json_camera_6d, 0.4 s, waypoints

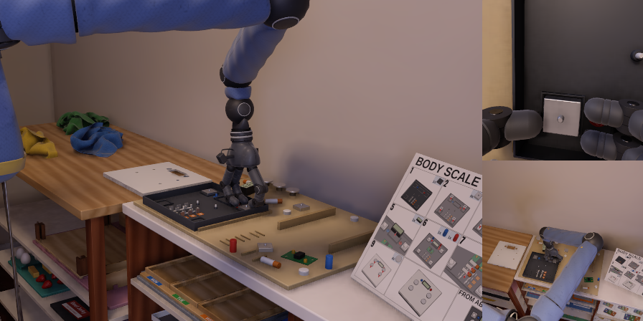R 14 123 1713, 7 99 14, -60 -7 79, 33, tips 0 -29 159, 15 27 160, -15 27 160. Base. Camera 588, 2 -97 -26
{"arm": {"position": [0.014, 0.123, 1.713], "rotation": [-0.794, 0.137, -0.593, -0.605, -0.067, 0.794], "gripper": 0.033, "thumb": [0.000, -0.029, 0.159], "index": [0.015, 0.027, 0.160], "middle": [-0.015, 0.027, 0.160]}, "base": [0.000, 0.000, 0.000]}

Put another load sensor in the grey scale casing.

{"arm": {"position": [0.040, 0.088, 1.709], "rotation": [-0.814, 0.136, -0.565, -0.578, -0.096, 0.810], "gripper": 0.041, "thumb": [0.000, -0.033, 0.159], "index": [0.015, 0.031, 0.160], "middle": [-0.015, 0.031, 0.160]}, "base": [0.000, 0.000, 0.000]}
